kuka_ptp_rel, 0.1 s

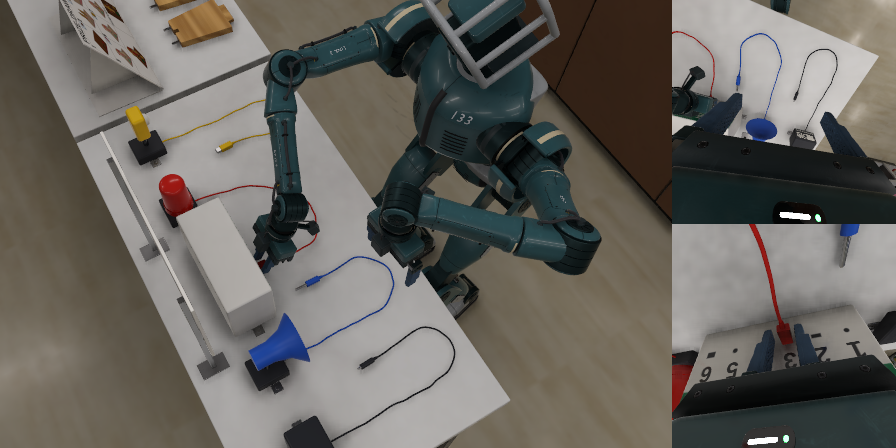R joints 98 9 -116 76 79 -61 78, 591 -32 59, 42 -5 -91, 9 100 -1, 29. L joints 137 44 -113 97 -57 98 -132, 427 222 327, 0 0 -100, 0 100 0, 110. Torso joints 323. Base. Camera 861 634 1557, -28 -38 -88, -82 58 1

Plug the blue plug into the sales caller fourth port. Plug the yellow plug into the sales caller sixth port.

R: PTP_REL {A1 0.49, A2 0.27, A3 0.20, A4 0.86, A5 0.07, A6 -0.42, A7 0.37}
L: PTP_REL {A1 -0.40, A2 -0.05, A3 0.05, A4 0.59, A5 -0.52, A6 -0.96, A7 0.50}
L: GRIP(70.0)
